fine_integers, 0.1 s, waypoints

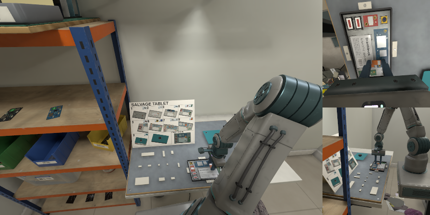R 329 -206 33, 0 -1 -100, 100 -7 0, 30. Base. Camera 9 136 731, 79 -12 -61, -16 -99 0
32930,-20563,3334,22936,21337,-46,3018,0,0,0

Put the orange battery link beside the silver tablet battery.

32933,-20565,3726,22946,21328,-50,2906,-70,-1,-2
